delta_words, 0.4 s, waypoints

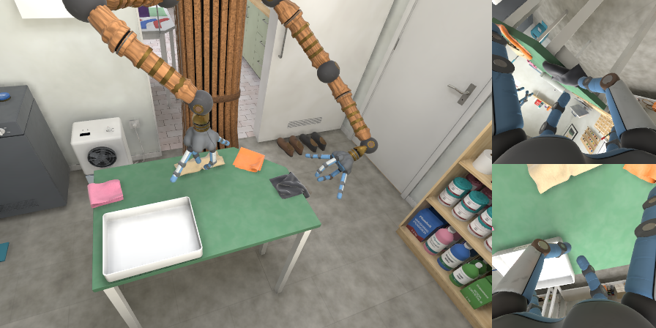R -101 801 793, 0 100 0, 77 0 -64, 23, tips 0 -21 179, 146 0 158, 0 21 179, -146 0 158. L 463 988 937, -79 53 -32, 49 85 20, 30, tips 0 25 179, 145 0 159, 0 -25 179, -146 0 158. Base. Camera 1860, 7 70 71, 100 -9 0

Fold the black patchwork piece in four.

R right 0 tipaway 0 open 1t500500500i500500499m500501499r500500500 L left 10 down 17 away 12 tipaway 6 ccw 18 tipleft 18 close 2t500499500i501500499m500501500r500500500 B500500500
